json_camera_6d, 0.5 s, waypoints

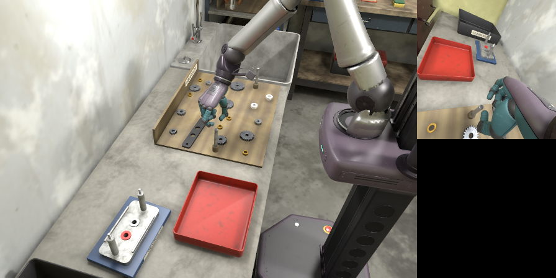R 27 -51 1095, 11 81 58, -74 45 -49, 14, tips 17 26 106, 17 67 107, 6 43 74, -10 40 66, -21 39 60. Base. Camera 1697, 1 -73 -68
{"arm": {"position": [0.027, -0.051, 1.095], "rotation": [0.659, 0.377, -0.650, -0.744, 0.450, -0.494], "gripper": 0.014, "thumb": [0.017, 0.026, 0.106], "index": [0.017, 0.067, 0.107], "middle": [0.006, 0.043, 0.074], "ring": [-0.010, 0.040, 0.066], "little": [-0.021, 0.039, 0.060]}, "base": [0.000, 0.000, 0.000]}

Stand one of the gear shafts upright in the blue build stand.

{"arm": {"position": [0.024, -0.036, 1.099], "rotation": [0.660, 0.378, -0.649, -0.744, 0.449, -0.495], "gripper": 0.014, "thumb": [0.017, 0.026, 0.106], "index": [0.017, 0.067, 0.107], "middle": [0.006, 0.044, 0.074], "ring": [-0.010, 0.040, 0.066], "little": [-0.021, 0.039, 0.060]}, "base": [0.000, 0.000, 0.000]}
